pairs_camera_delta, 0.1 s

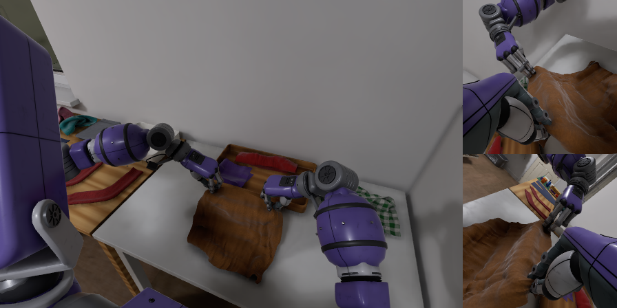R 116 147 692, -6 62 78, -90 -37 22, 0, tips 16 38 125, 25 48 125, 8 50 126, -11 43 56. L -59 106 756, 27 70 66, -89 -8 45, 0, tips 13 -39 125, 25 -48 125, 5 -52 126, -10 -43 56. Base. Camera 1468, -3 -79 -61

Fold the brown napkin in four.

R: position x=+0 y=-23 z=-17 rotation rx=+4.6 ry=+1.0 rz=+0.1 thumb thumb_x=+1 thumb_y=+23 thumb_z=-10 index index_x=-4 index_y=-10 index_z=-5 middle middle_x=-3 middle_y=-10 middle_z=-5 ring ring_x=+0 ring_y=+0 ring_z=+0 | L: position x=+0 y=-24 z=-16 rotation rx=+3.6 ry=+1.2 rz=-2.7 thumb thumb_x=+4 thumb_y=-24 thumb_z=-9 index index_x=-4 index_y=+10 index_z=-4 middle middle_x=+0 middle_y=+11 middle_z=-6 ring ring_x=+0 ring_y=+0 ring_z=+0 | base forward=+0 left=+0 turn_left=+0.0
